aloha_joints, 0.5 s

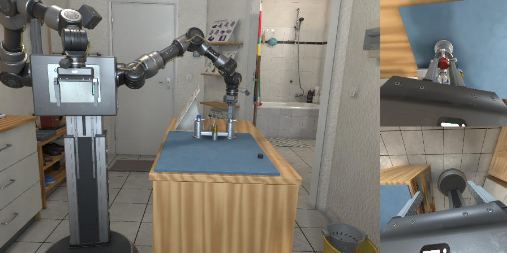R joints 141 -12 -121 92 -44 48 -160, 452 61 1144, 0 0 -100, 0 -100 0, 110. L joints 34 131 -104 84 -31 38 -60, -60 793 999, 0 0 -100, 87 -50 0, 27. Torso joints 736. Base. Camera 1538 242 1292, -96 19 -21, 19 98 3
[0.594, 2.292, -1.808, 1.466, -0.535, 0.670, -1.042, 0.25, 2.454, -0.203, -2.118, 1.597, -0.763, 0.840, -2.801, 1.00, 0.736, 0.000, 0.000, 0.000]

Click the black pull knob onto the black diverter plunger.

[0.571, 2.308, -1.785, 1.469, -0.542, 0.689, -1.041, 0.40, 2.453, -0.203, -2.118, 1.597, -0.762, 0.840, -2.801, 1.00, 0.736, 0.000, 0.000, 0.000]
